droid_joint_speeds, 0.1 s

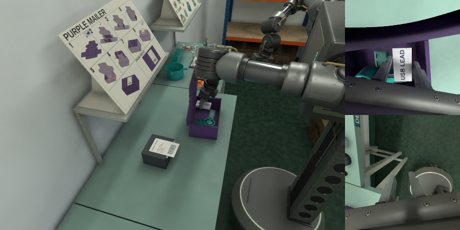R joints 77 79 -111 138 -56 -35 20, 311 -403 76, 23 5 -97, -85 -47 -22, 30. L joints 89 -4 -113 87 -67 -13 169, 522 -18 88, 24 -2 -97, -21 -98 -3, 46. Torso joints 787. Base. Camera 301 857 841, 30 -67 -68, -93 -37 -5

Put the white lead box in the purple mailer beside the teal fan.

[0.00, -0.01, 0.00, 0.00, 0.00, -0.01, 0.01, 0.73, -0.23, -0.10, -0.08, -0.37, 0.05, -0.01, -0.06, 0.60, 0.001, 0.000, 0.000, 0.00]
